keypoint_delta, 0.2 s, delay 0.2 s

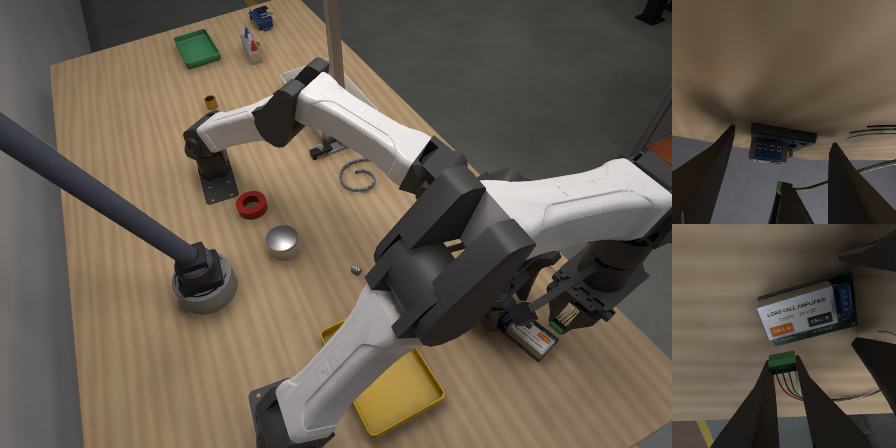R 268 590 283, 7 100 4, -57 1 82, 19. L 210 631 327, 48 68 -55, 76 -1 65, 75. Camera 1497, -6 77 63, 100 8 0

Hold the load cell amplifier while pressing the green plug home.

R502504501489500505499500488 L499503500473500477527499524
